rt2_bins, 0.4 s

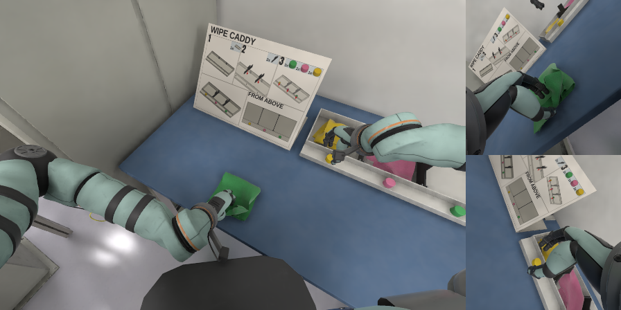R 403 -311 134, 0 0 -100, 99 -11 0, 44, tips 13 11 105, 20 68 105, 5 68 105. L 315 -16 27, 15 -10 -98, -82 55 -17, 28, tips 13 -19 104, 20 -60 105, 5 -60 105. Base. Camera 113 -10 577, 57 -7 -82, -11 -99 1

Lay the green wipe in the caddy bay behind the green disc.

0 128 130 127 128 128 128 117 128 128 128 128 128 128 128 128 128 115 137 131 128 128 128 165 128 128 128 128 128 128 128 128 128 128 128 128
